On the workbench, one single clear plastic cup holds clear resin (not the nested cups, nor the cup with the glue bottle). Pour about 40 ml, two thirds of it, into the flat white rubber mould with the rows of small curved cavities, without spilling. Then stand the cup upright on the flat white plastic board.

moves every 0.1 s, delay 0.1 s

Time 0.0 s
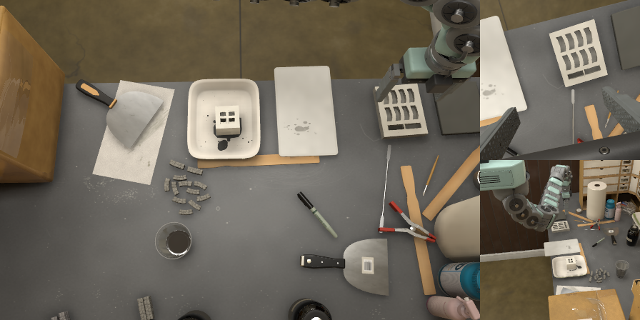C575 R588694335500600500600500500110e540627358

hold
R498500499501499500500
R494500498503496500500
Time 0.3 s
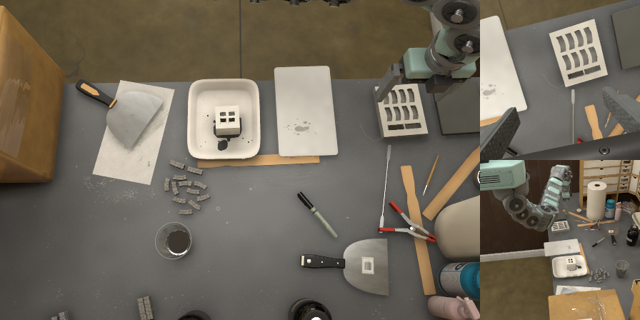C575 R588694335500600501600500501110e540627358

R485501493506492500500e486496479
R476503489509487501500e479492464
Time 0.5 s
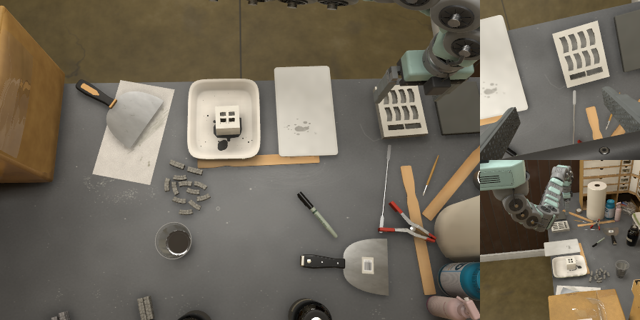C575 R587694335500600503600500504110e539627357

R467504485512482502500e474490453
R461505484515478504500e476488447
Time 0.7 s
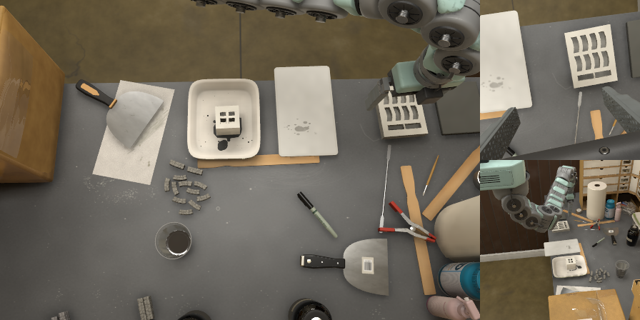C575 R579695332497599512598500519110e532624345

R457504481515477505500e481482444
R456504480515477506500e487476449
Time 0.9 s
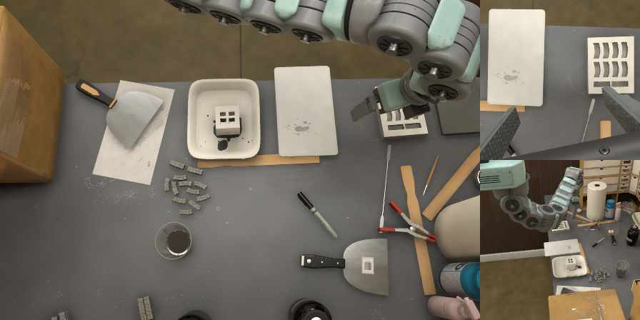C575 R572696329493598519595501531110e529623340

R455505480514477507500e497470457
R456504479513477508500
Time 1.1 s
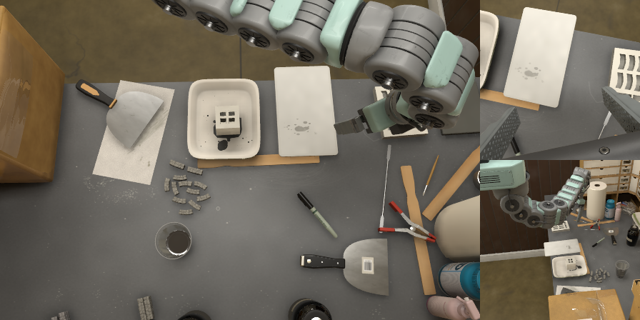C575 R560698323482594529586501551110e526615325

R456503478511477509500
R456505479511476509500e522486486
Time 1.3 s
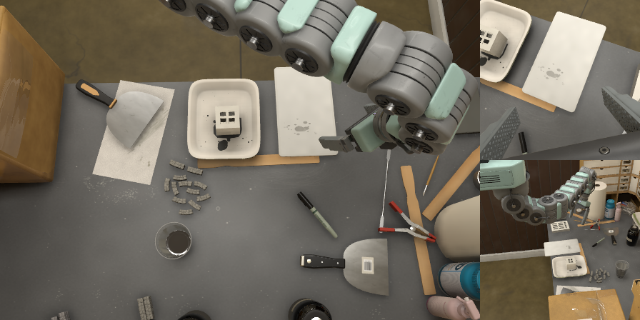C575 R553698320474591533579500561110e527613322

R456506477509476510500
R456504476507475511500e523504501
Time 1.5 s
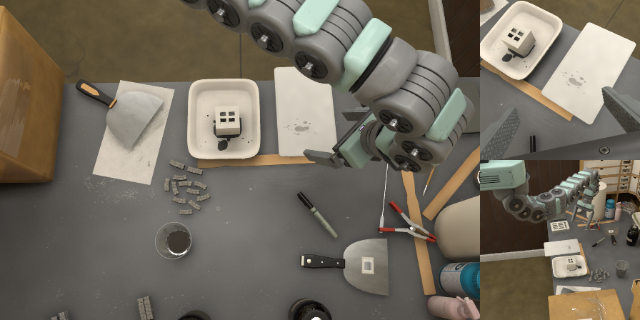C575 R544699315464586535567499574110e530612318

R452510477506475512500e522510506
R455506473504474512500e517512508
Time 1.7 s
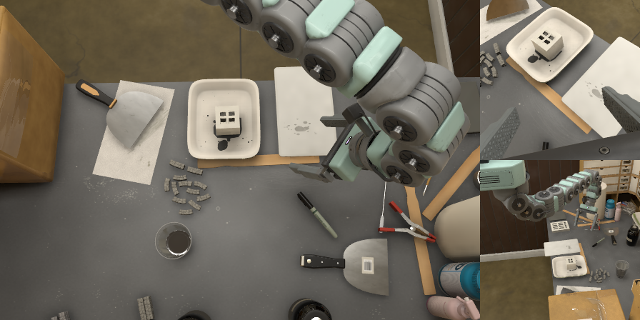C575 R532701309449580531550498587110e536613318

R453509472503474512500
R454509471502474512500
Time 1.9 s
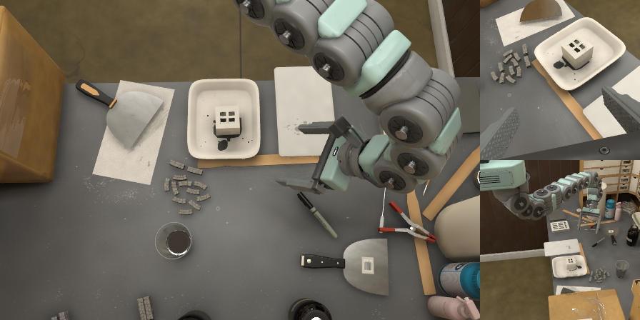C575 R525702305440576525537499593110e537615319

R455509470500474512500
R455509470499474511500
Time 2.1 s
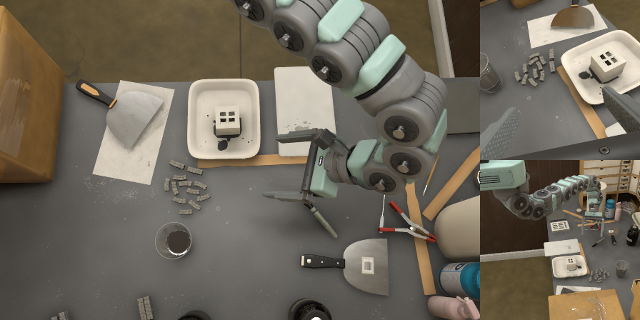C575 R515704300431571515520499598110e537618320

R456509468499474510500
R457510468498474510500
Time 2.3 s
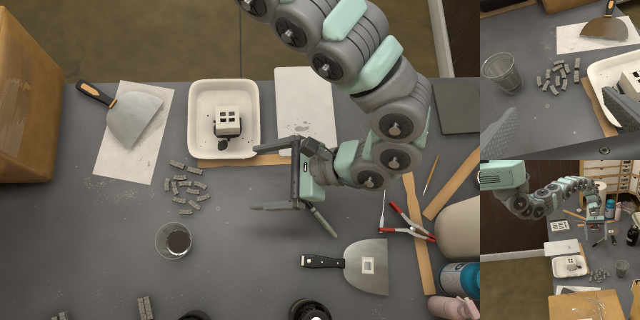C575 R506706294424565502502499600110e537618321

R459510468497474509500
R460510468497474508500e478510510
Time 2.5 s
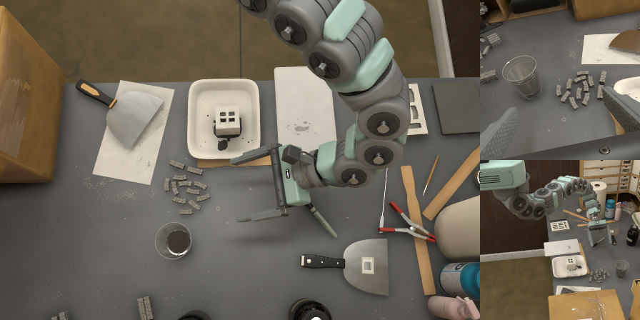C575 R494708286420558484480499598110e535620323

R465510472497477506500e469514511
R468510477497480505500e468514512
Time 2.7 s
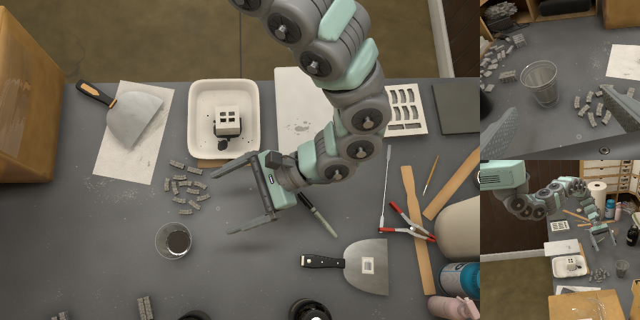C575 R488710281421555474468499595110e533621323

R479508483498485503500e477510509
R487504489498491502500e485507506
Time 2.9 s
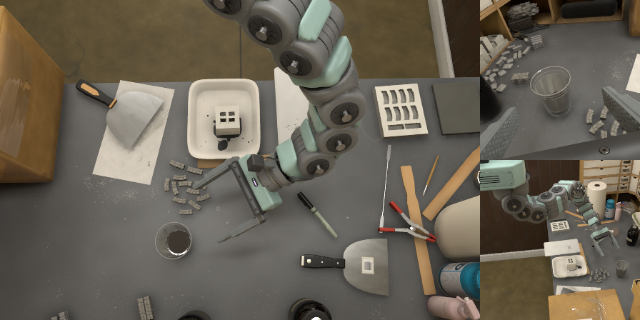C575 R482712277423552462455500589110e526624326

R494503495499495501500e491505504
hold
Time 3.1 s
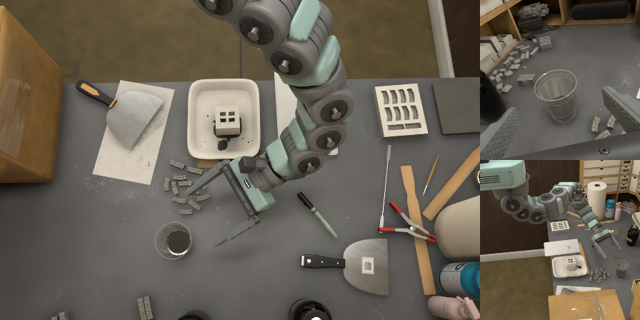C575 R479712275425550457450500587110e521626327

R501500499
hold
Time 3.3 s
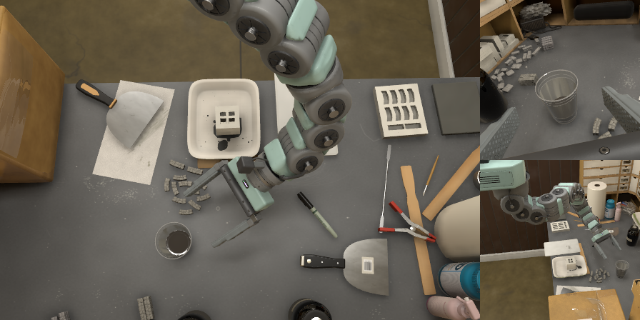C575 R480713275425550457450500586110e521626328

R500500500500500500497
R498504499
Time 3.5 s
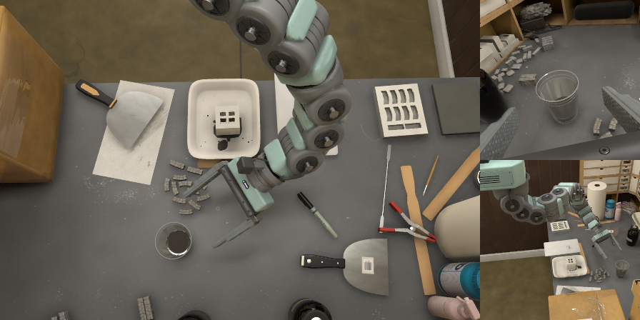C575 R480712275425550457450500586110e521626328

R493510496
R485520491500500500496e479520489
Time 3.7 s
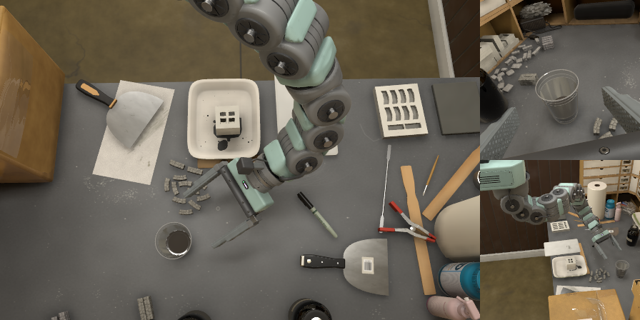C575 R478714274425550457450500586107e520628326

R479528487e472530485
R473532484500500500497e465534485
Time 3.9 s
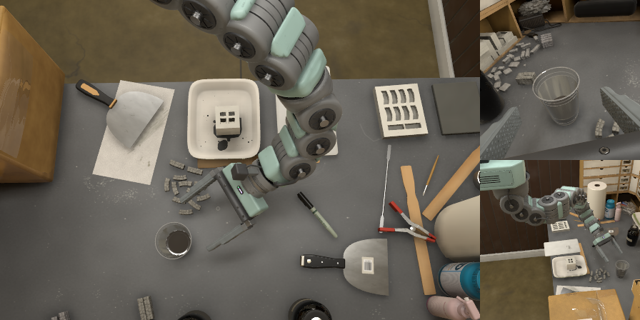C575 R474720272425550457450499587106e514634323

R472531482e467532485
R471526482499499499497
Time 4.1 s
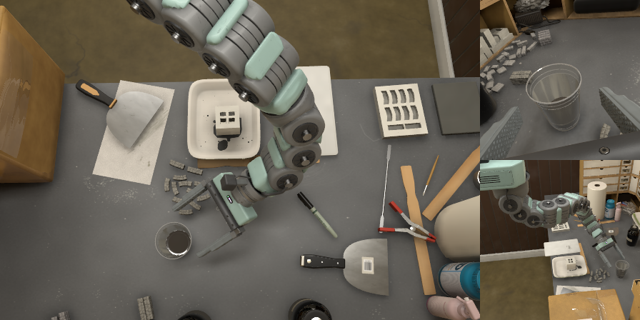C575 R468727268424550458450499587103e507642320

R476517483499499499500
R481510487500499499497
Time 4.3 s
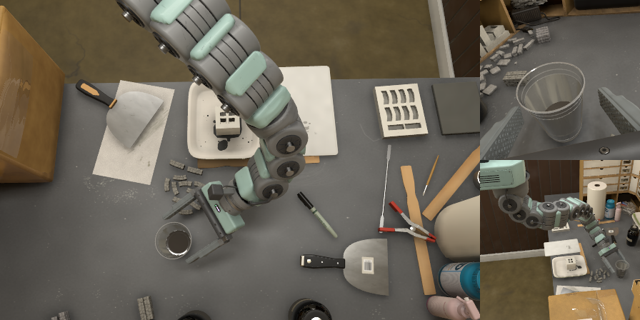C575 R464730266425550457450500587100e505644319

R488504491
R493501494499500500497
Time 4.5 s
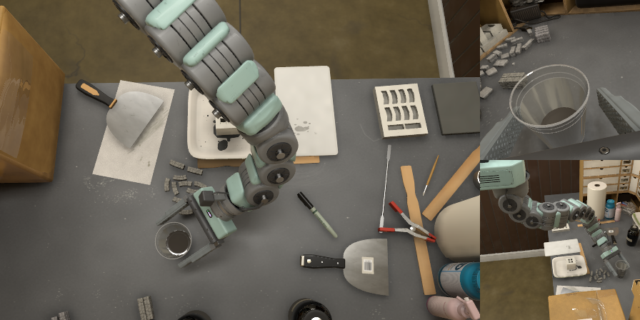C575 R460732263425550457450500587097e502646317

hold
R500500499500500500497
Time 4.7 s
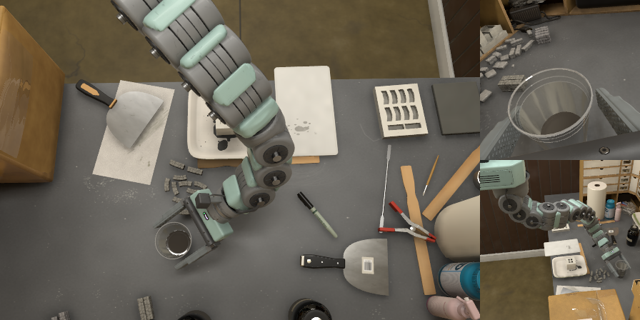C575 R459732262425550457450500587094e500646316

hold
R500500500500500500497
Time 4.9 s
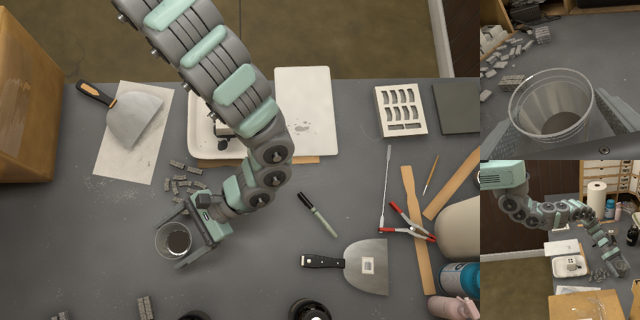C575 R459732262425550457450500587091e500647316

hold
R500500500500500500497
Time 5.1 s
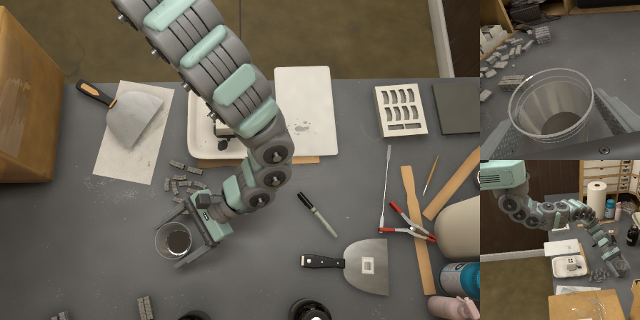C575 R459732262425550457450500587088e500647316

hold
R500499500500500500497
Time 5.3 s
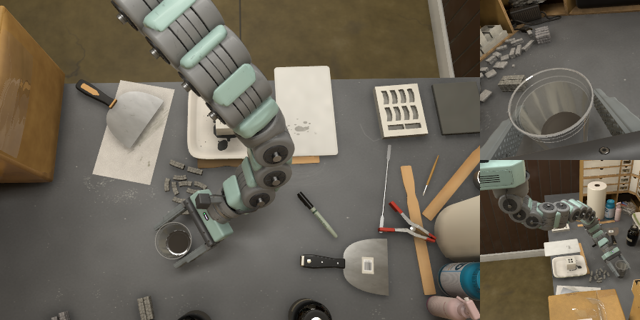C575 R459732262425550457450500587085e500647316

hold
R500500500500500500497
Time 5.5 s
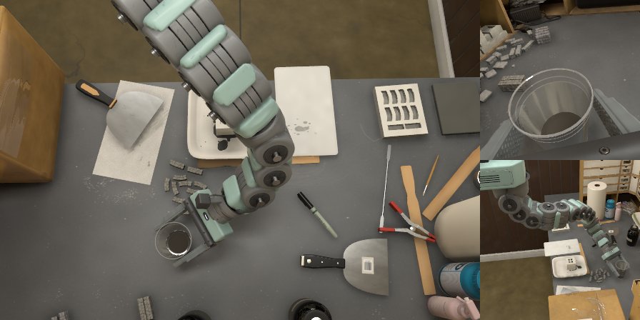C575 R459732262425550457450500587082e500646316

hold
R501500500500500500497
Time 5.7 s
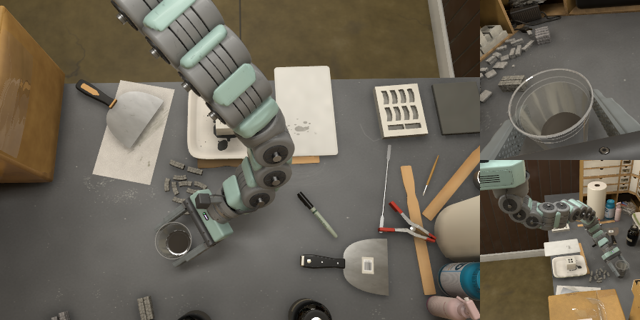C575 R459732262425550457450500587079e500646316

hold
R500500500500500500497
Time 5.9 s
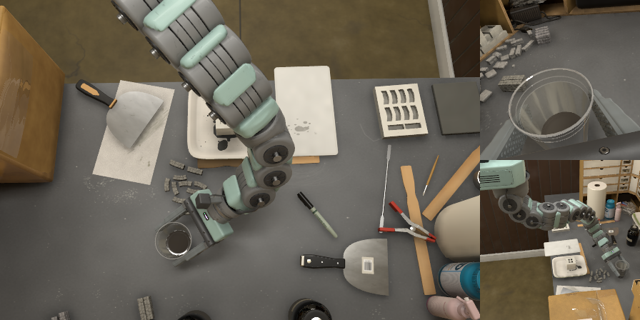C575 R459732262425550457450500587076e500646316

hold
R500500500500500500497
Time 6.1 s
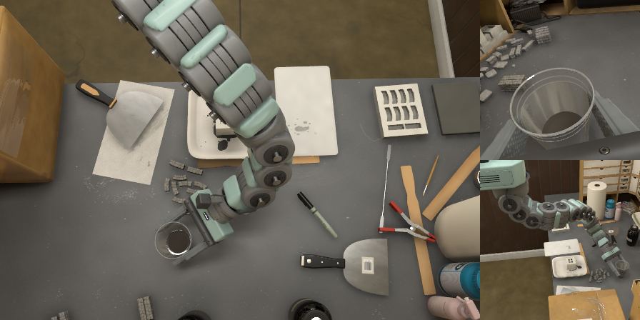C575 R459732262425550457450500587073e500646316

hold
R500500500500500500497
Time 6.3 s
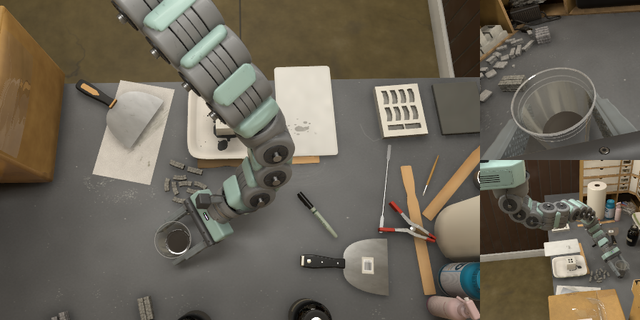C575 R459732262425550457450500587070e500646316

hold
hold
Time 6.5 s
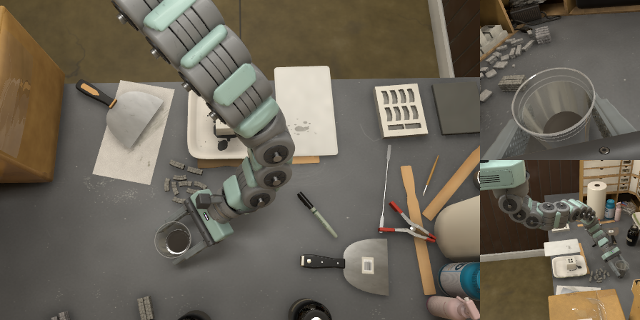C575 R459732262425550457450500587069e500646316

hold
hold
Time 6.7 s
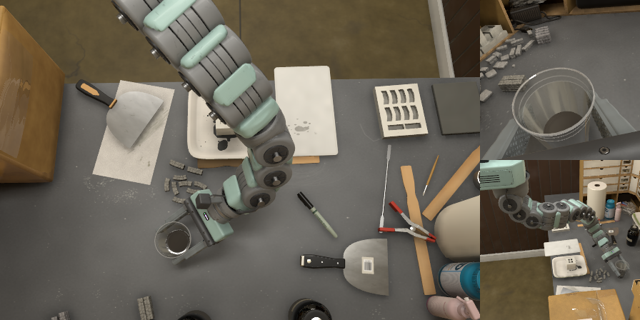C575 R459732262425550457450500587069e500646316

R500495500
R501489499
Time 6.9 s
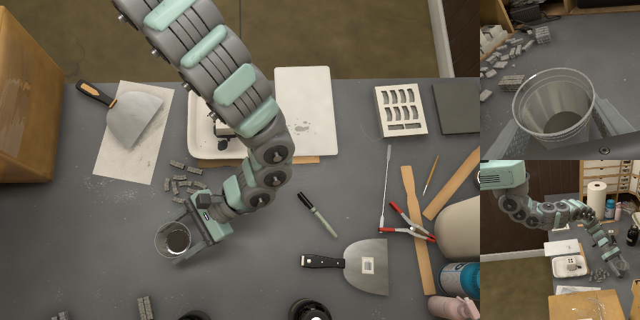C575 R459732263425550457450500587069e500646316

R505480498500499500500e494484504
R510473499500498500500
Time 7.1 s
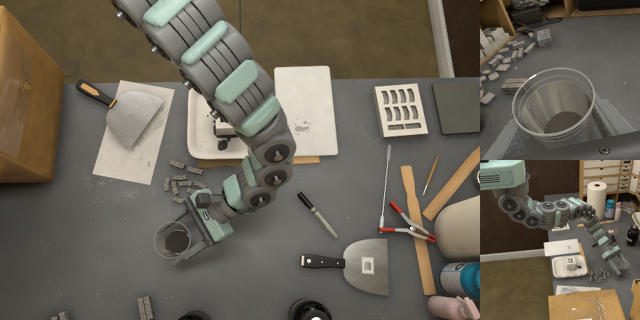C575 R459729262425550456450500586069e501644316

R521469500500497500500
R537468497500494500500e525472511
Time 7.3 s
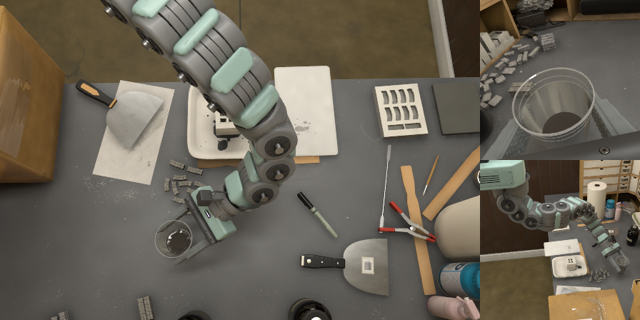C575 R462723262426550455448500585069e500640317

R547475498500493500500e532479513
R553483500500492501500e534488515
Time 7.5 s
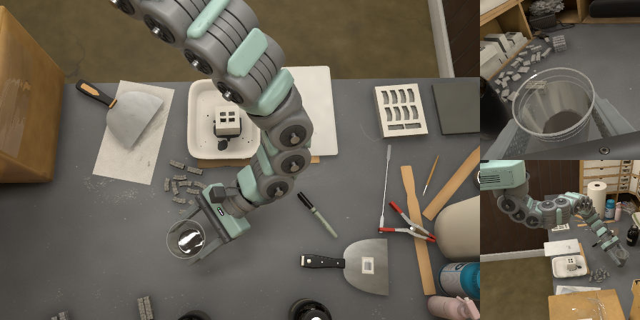C575 R473715261429550450443500582069e508631321

R556489503500491501500e538494516
R556493506500491501500e534497518
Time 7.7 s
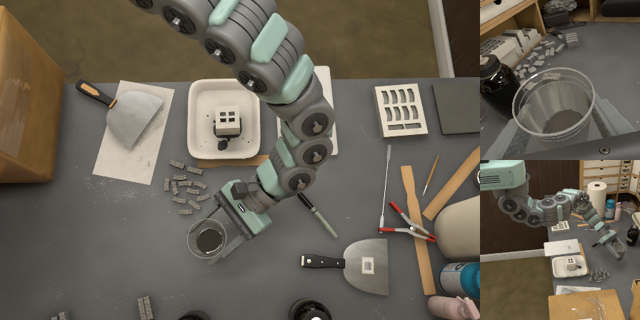C575 R485713261432550446437500578069e516629324

R556495508500491500500
R555497510500491500500
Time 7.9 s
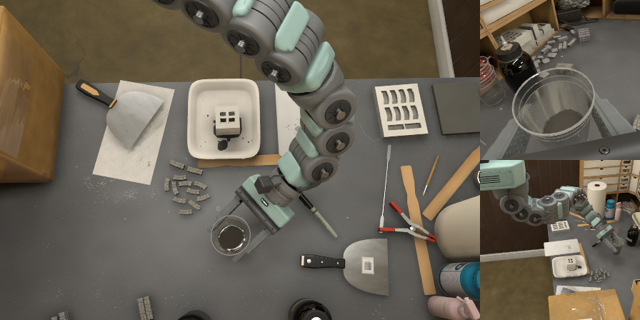C575 R497712263436550442433500574069e522629328

R555498513500491500500e529499522
R555498515500490500500e532500523
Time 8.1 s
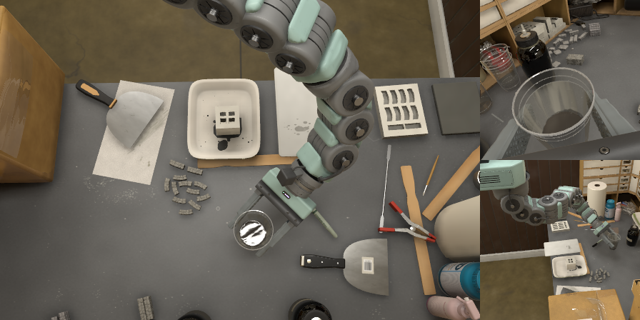C575 R509712265440550438428500569069e528630332

R554497518500490500500e524501525
R551498521501490501500
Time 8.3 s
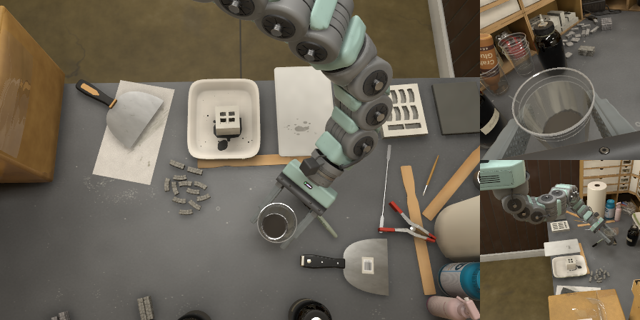C575 R517711268443550434424500565069e532630335

R547499522503488504500
R544499522504487507500
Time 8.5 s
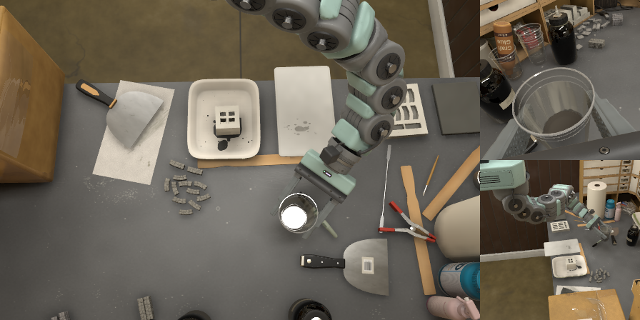C575 R528711272448550431419498559069e536631340

R539500523505487508500
R537500524506487509500
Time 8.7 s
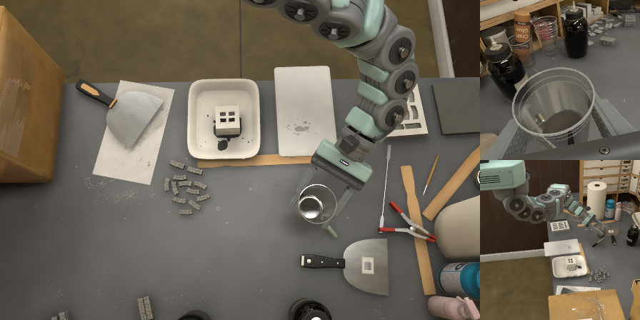C575 R539710278453550427413490549069e542632348

R534500524506486510500
R533501525506486510500
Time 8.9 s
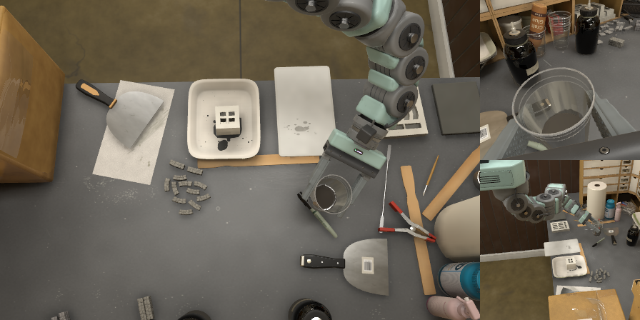C575 R545710282456550426411483542069e544632350

R531501526505486510500
R530501526505487511500
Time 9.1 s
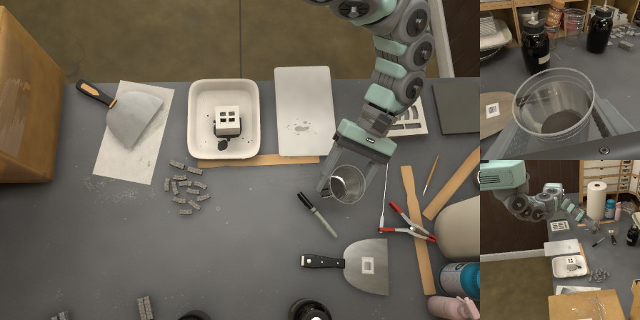C575 R552711287460550423409475532069e547632355

R528501526505487511500
R527501527505487511500
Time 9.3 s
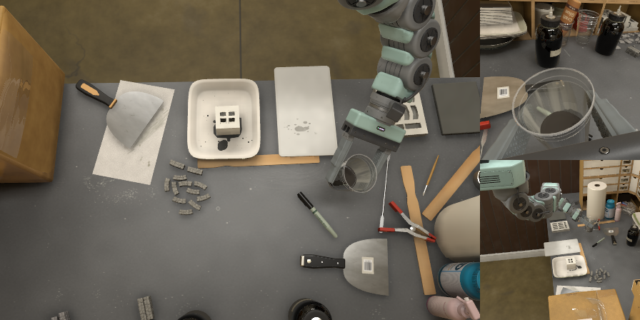C575 R558711293463550421408466522069e550632361

R526500527505486511500
R525501529505486512500
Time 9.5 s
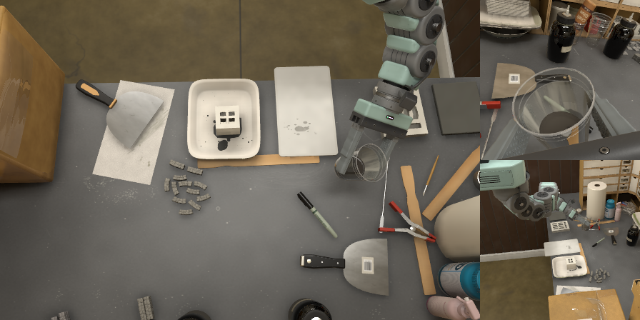C575 R565711300468550420410456508069e553632368

R524501529504487512500
R523503532504487512500
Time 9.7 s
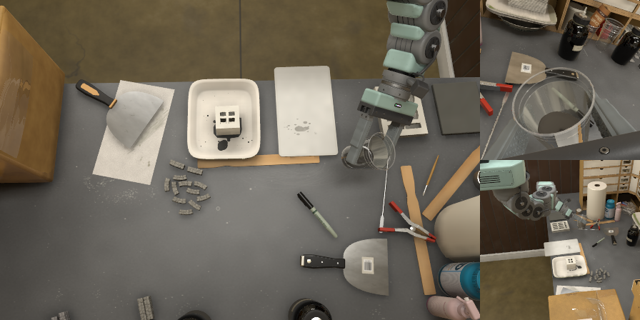C575 R570711306472550418414448498069e556633373

R523504533503487511500
R522505534503487511500
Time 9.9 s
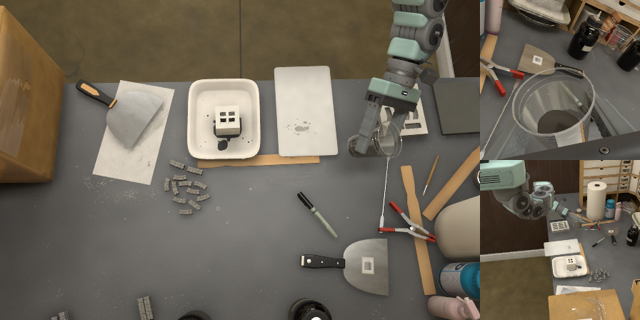C575 R575712313475550417420442489069e557634379

R522507535503487511500
R521508536503487511500
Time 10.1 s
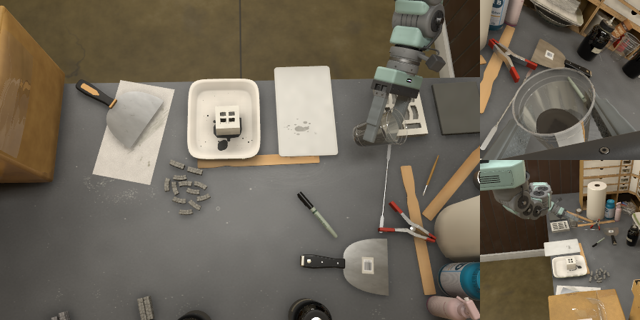C575 R579713319478550416425437482069e558634382

R518512536502487510500
R516514533501489508500
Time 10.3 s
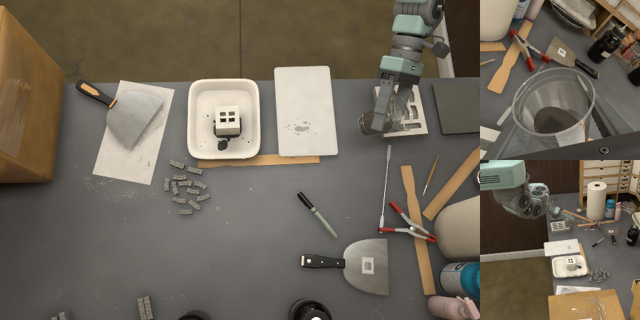C575 R584716328483550415434430472069e560637391

R512514529501491506500
R510511524501493504500
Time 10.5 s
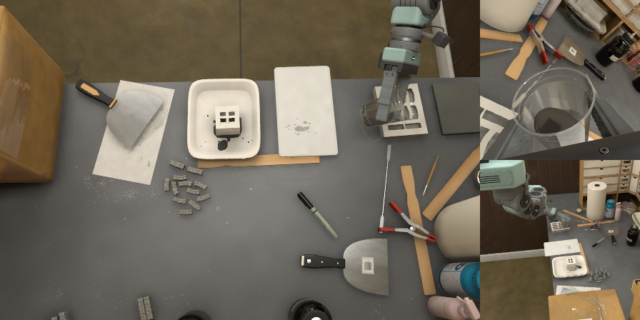C575 R586718333486550414438428468069e560639394

R506507515500495503500
R503505509
